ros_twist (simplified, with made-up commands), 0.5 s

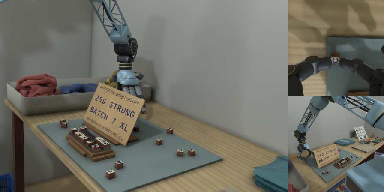R 772 342 40, 2 -8 -100, 23 -97 8, 13, tips 0 -20 158, 30 103 172, 0 16 160, -30 105 172. Base. Camera 288 -922 443, 40 88 -25, 92 -39 8

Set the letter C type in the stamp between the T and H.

twist: {linear: {x: -0.072, y: -0.141, z: 0.164}, angular: {x: 0.00, y: 0.00, z: 0.00}}
gripper: {position: 0.000}
thumb: {thumb_x: 0.000, thumb_y: 0.000, thumb_z: 0.000}
index: {index_x: 0.000, index_y: 0.000, index_z: 0.000}
middle: {middle_x: 0.000, middle_y: 0.000, middle_z: 0.000}
ring: {ring_x: 0.000, ring_y: 0.000, ring_z: 0.000}
cmd_vel: {linear: {x: 0.000, y: 0.000}, angular: {z: 0.000}}
